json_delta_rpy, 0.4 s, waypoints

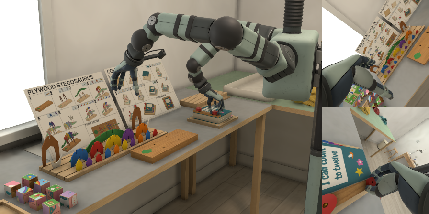R 400 -283 70, -1 0 -100, -96 -28 1, 19, tips 12 19 104, 20 51 105, 5 51 105, -8 36 47. L 530 372 325, 0 0 -100, -91 41 1, 81, tips 13 10 103, 18 -89 104, 3 -89 105, -11 -90 102. Base. Camera -111 1612 694, 37 -88 -30, -92 -39 0

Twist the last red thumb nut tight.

{"right": {"position": {"x": -0.3, "y": -0.2, "z": 1.9}, "rotation": {"roll": 0.6, "pitch": -0.1, "yaw": 11.0}, "grip": 0.27, "thumb": {"thumb_x": -0.7, "thumb_y": -1.2, "thumb_z": 0.0}, "index": {"index_x": -0.1, "index_y": 1.2, "index_z": 0.0}, "middle": {"middle_x": 0.0, "middle_y": 1.0, "middle_z": 0.0}, "ring": {"ring_x": 0.0, "ring_y": -0.9, "ring_z": 0.8}}, "left": {"position": {"x": -0.2, "y": -0.7, "z": 0.4}, "rotation": {"roll": -0.2, "pitch": -0.7, "yaw": -0.4}}, "base": {"forward": 0.0, "left": 0.1, "turn_left": 0.0}}
